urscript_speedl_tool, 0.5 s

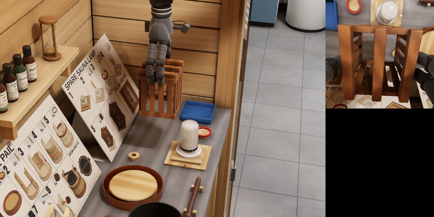R 8 765 1511, 1 100 -2, -24 -1 -97, 114, tips 0 -71 177, 15 66 178, -15 66 178. Base. Camera 1062, 1 52 86, 100 -2 0

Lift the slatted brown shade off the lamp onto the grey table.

speedl(in_tool([-0.091, -0.025, 0.200, 0.00, 0.00, 0.00]), a=5)
rq_move(88)
set_thumb([0.000, 0.000, 0.000])
set_index([0.000, 0.000, 0.000])
set_middle([0.000, 0.000, 0.000])
set_base([0.000, 0.000, 0.000])
